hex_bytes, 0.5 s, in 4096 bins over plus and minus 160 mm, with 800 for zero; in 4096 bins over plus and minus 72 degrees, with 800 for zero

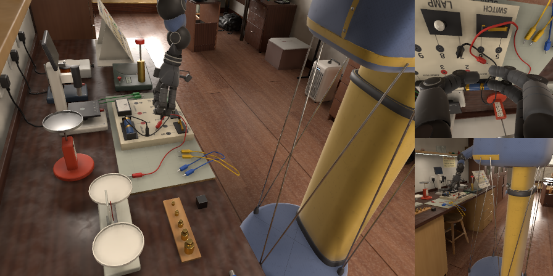R -125 563 908, -23 95 -22, 36 -13 -92, 15, tips 0 -20 159, 15 18 160, -15 18 160. Base. Camera 1431, 5 59 81, 100 -9 0

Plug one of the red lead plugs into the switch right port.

8267EA9B1705814545E66800800800800800800800800800800800800
